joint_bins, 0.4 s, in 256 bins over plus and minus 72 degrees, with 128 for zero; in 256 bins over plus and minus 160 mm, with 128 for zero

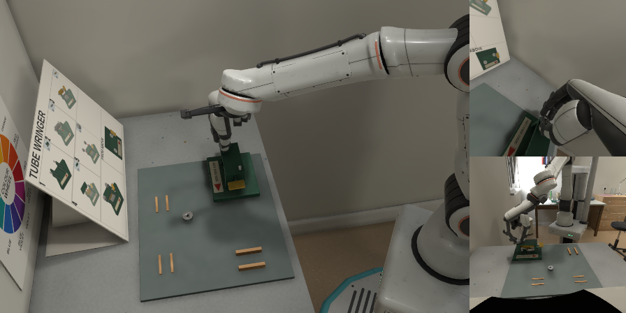R joints -8 11 105 -59 62 70, 644 -25 115, 1 1 -100, 57 -82 0, 15, tips 21 49 176, 34 85 178, 9 86 178, -14 61 79, -31 59 72. Torso joints 396. Base. Camera 251 732 934, 30 -63 -72, -91 -41 -2

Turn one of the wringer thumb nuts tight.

125 154 92 116 193 153 0 128 126 128 128 129 128 128 129 128 128 128 128 128 128 128 128 128 128 128
